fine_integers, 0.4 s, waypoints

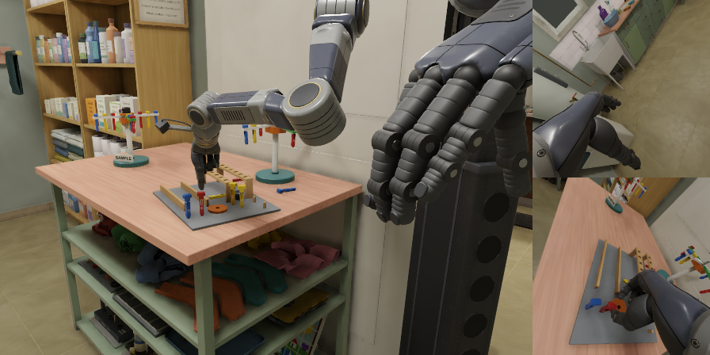R 385 -386 905, 0 0 -100, -5 -100 0, 12, tips 15 28 125, 15 66 126, 6 43 74, -10 40 66, -21 39 60. L 284 406 1129, 0 0 -100, -100 0 0, 96, tips 15 12 123, 21 -106 124, 4 -106 125, -13 -107 122, -28 -104 102. Base. Camera 486 626 1215, -26 -92 -28, -96 27 0
38514,-38615,90496,31381,-757,-1,1183,1476,2784,12451,1508,6610,12587,615,4324,7383,-983,4040,6584,-2140,3906,5955,28430,40620,112902,22194,-22179,5,9600,1500,1195,12310,2112,-10563,12424,399,-10617,12531,-1257,-10690,12154,-2816,-10435,10223,0,0,0

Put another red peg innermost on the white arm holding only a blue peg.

38541,-38793,87879,31445,-514,13,1170,1450,2818,12482,1482,6608,12585,603,4333,7404,-1009,4006,6587,-2115,3908,5963,28423,40627,112901,22204,-22189,5,9600,1500,1195,12310,2112,-10563,12425,399,-10616,12531,-1257,-10690,12154,-2816,-10434,10224,3,2,4
